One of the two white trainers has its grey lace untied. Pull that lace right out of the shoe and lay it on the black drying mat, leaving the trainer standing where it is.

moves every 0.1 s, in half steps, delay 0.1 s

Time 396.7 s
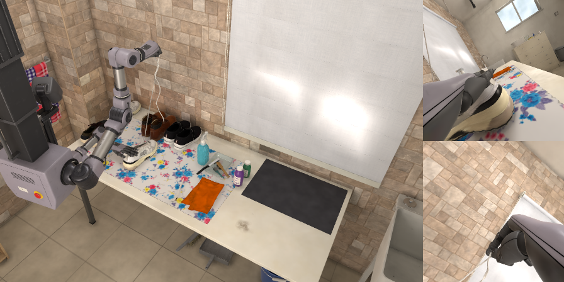C539 R432684650533573559542432560000t510548622i520543623m505545563r488543556l472540551e389743602 L362880663541586471416548524032t555396574i531351590m505347602r480355598l455373579e291840613

R517462476504500496500 Li490503501r511516515l503498496
R517462474 Li490503501r511516515l503498496
R517464474502502496500 Li490503501r511516515l503499496
R517462476504502496500 Li490503501r511517515l503499496
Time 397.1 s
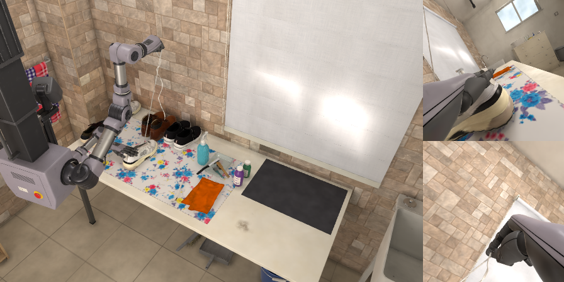C539 R436675644534571561541430559000t510548622i520543623m505545563r488543556l472540551e391735596 L362880663541586471416548525032t555396574i531351589m505347602r480355597l455373578e291840613

R517462476 Li490503501r511517515l503499496
R519462474504500498500 Li490503501r511517515l503499496
R517462476 Li490503501r511516515l503499496
R517462476502500498500 Li490503501r511516515l503499496
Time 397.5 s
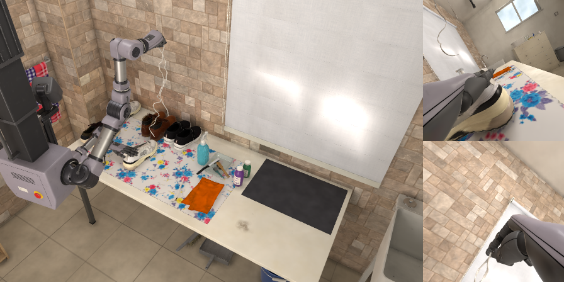C539 R440666639536569563540428556000t510548622i520543623m505545563r488543556l472540551e392725589 L362880663541586471416548525032t555396574i531351590m505347602r480356597l455373578e291840613

R517462476502500496500 Li490503501r511516515l503499496
R519464474504500496500 Li490503501r511516515l503499496
R512474481 Li490503501r511516515l503499497
R505488490 Li490503501r511516515l503499497
